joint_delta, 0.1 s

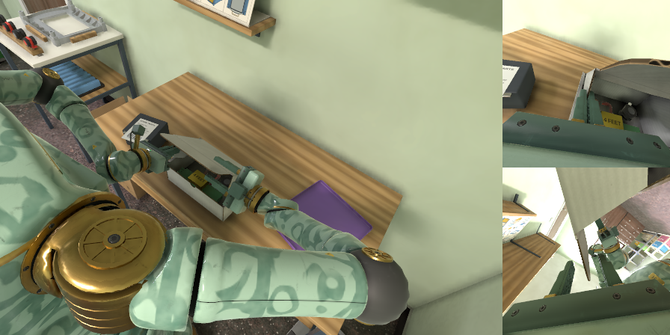R joints 85 63 -123 108 12 54 148, 398 -141 228, 13 99 -1, -66 8 -75, 45. L joints 68 23 -114 117 21 -112 148, 457 49 136, 90 -10 -41, -8 -99 6, 2. Torso joints 330. Base. Camera 31 -388 779, 59 24 -77, 49 -87 11

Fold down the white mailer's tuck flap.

R501498499497497503502500 L498499499498495498503498 B500500500
